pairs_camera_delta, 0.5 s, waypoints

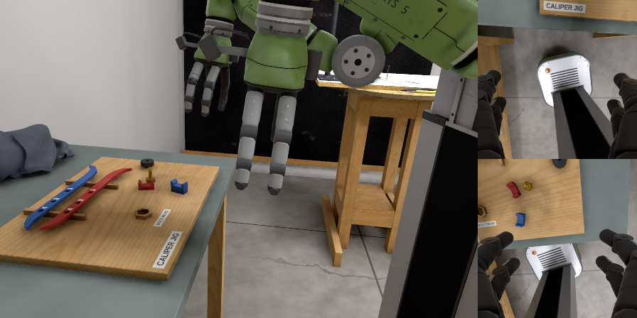R -72 -119 800, -18 95 27, 24 -22 95, 101, tips 18 -59 147, 18 57 147, -18 57 147, -18 -57 147. L 30 -8 464, -12 89 43, 10 -42 90, 126, tips 18 74 147, 18 -74 147, -18 -74 147, -18 74 147. Base. Camera 349, 4 -94 -35

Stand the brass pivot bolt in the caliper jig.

R: position x=-36 y=+22 z=-17 rotation rx=+0.0 ry=+2.0 rz=+0.4 grip=-32 thumb thumb_x=+0 thumb_y=+14 thumb_z=+0 index index_x=+0 index_y=-22 index_z=+0 middle middle_x=+0 middle_y=-22 middle_z=+0 ring ring_x=+0 ring_y=+22 ring_z=+0 | L: position x=+0 y=+0 z=+0 | base forward=+0 left=+0 turn_left=+0.0
